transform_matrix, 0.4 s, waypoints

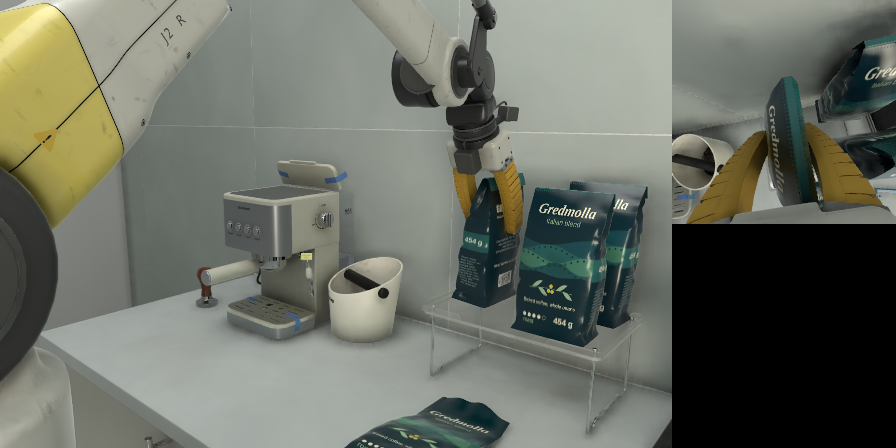R 676 -501 255, 30 -32 -90, -72 -69 0, 45. Camera -223 -204 438, 98 -3 -19, -4 -100 0
matrix: 0.625 -0.719 0.303 0.676 -0.644 -0.695 -0.319 -0.501 0.440 0.005 -0.898 0.255; gripper: 0.045

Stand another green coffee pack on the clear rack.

matrix: 0.626 -0.719 0.301 0.676 -0.645 -0.695 -0.318 -0.500 0.438 0.005 -0.899 0.253; gripper: 0.042
